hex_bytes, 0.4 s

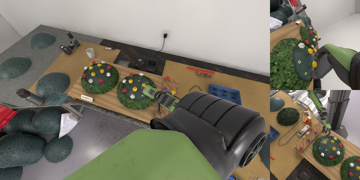R 90 679 379, 7 84 55, -87 -22 45, 42, tips 15 18 125, 24 76 125, 7 75 125, -10 40 66. Head -33 60. Camera 940, 0 87 50, 100 0 0

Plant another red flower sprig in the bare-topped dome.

7803B78568099F360E8DE800800800800800800800800800800800800800800
